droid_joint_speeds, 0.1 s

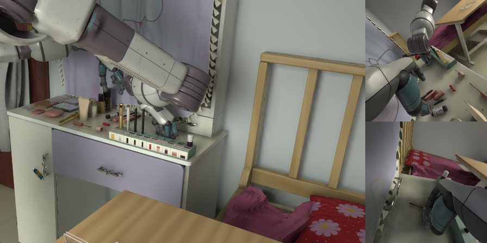R joints 79 26 -83 85 40 -112 168, 719 -161 -1, 24 -5 -97, -28 -96 -2, 0, tips 24 43 132, 28 70 135, 9 55 79. L joints 68 36 -44 87 -92 77 119, 739 135 138, 6 -9 -99, 2 100 -8, 44, tips 19 -14 150, 21 -102 151, 8 -54 93. Torso joints 486. Base. Camera -440 -879 551, 82 46 -33, 51 -86 8

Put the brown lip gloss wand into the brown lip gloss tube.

[0.09, 0.13, 0.00, 0.31, 0.03, -0.12, -0.24, 1.00, 0.000, 0.000, 0.000, 0.000, 0.000, 0.000, 0.000, 0.000, 0.000, -0.02, 0.00, 0.00, 0.09, -0.17, -0.18, 0.50, 0.63, 0.000, 0.000, 0.000, 0.000, 0.000, 0.000, 0.000, 0.000, 0.000, 0.000, 0.000, 0.000, 0.00]
